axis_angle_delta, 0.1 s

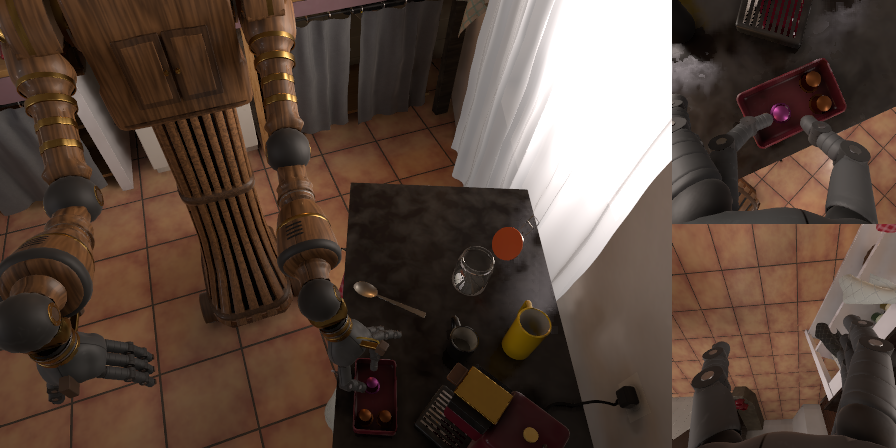R 699 -237 1114, 0 0 -100, 0 100 0, 126, tips 0 -75 145, 23 74 147, 0 74 147, -23 74 147. L 783 218 952, 38 29 -88, 63 -77 2, 32, tips 0 29 144, 23 -101 130, 0 -21 145, -23 -102 130. Camera 1067 69 1870, -58 18 -79, 32 95 -2

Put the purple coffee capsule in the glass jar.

right position: 0.0 0.0 0.0
left position: 0.3 0.5 -1.9; rotation: -0.32 0.10 -0.94 2.1; gripper: 3.5; thumb: 0.0 -0.1 0.1; index: 0.0 -0.1 0.0; middle: 0.0 -0.5 0.1; ring: 0.0 -0.1 -0.1
